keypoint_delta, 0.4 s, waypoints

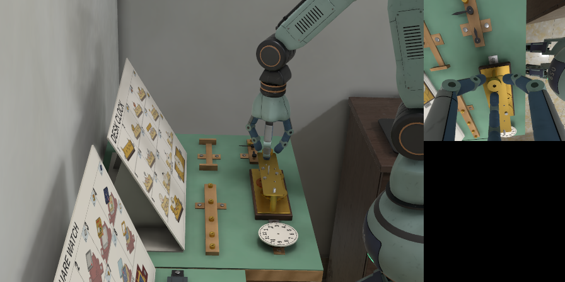R 166 805 1507, 0 100 0, 78 0 -62, 36, tips 0 -26 146, 22 13 146, -23 13 147. Base. Camera 1687, 2 46 89, 100 -4 0

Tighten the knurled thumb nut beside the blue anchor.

R500500500508500493492500506t500505500i496498500m506497500
